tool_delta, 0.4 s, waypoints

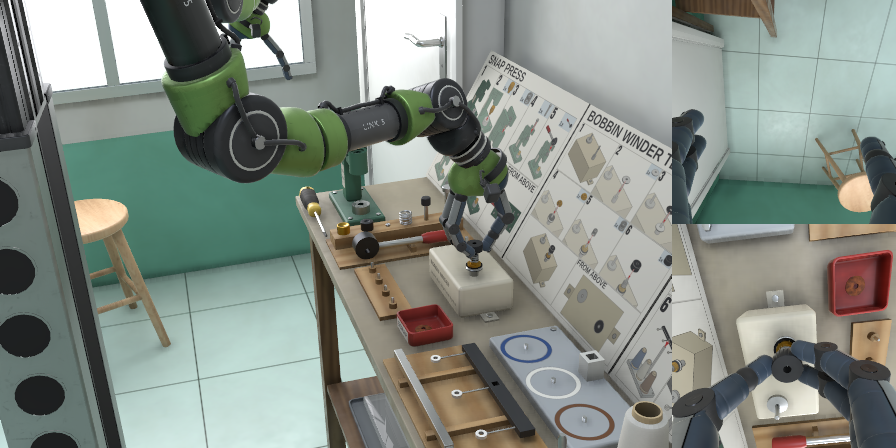R 179 579 1151, -2 100 0, -98 -2 -21, 15, tips 0 -16 145, 12 14 147, -12 17 146. L -212 466 1817, 0 100 0, -98 0 -20, 126, tips 0 75 145, 12 -74 147, -12 -74 147. Base. Camera 689, -3 42 91, 100 6 0

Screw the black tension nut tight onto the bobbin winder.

R499501504500499556486t500512495i500491497m500489496 L500500500500500500500 B500500500
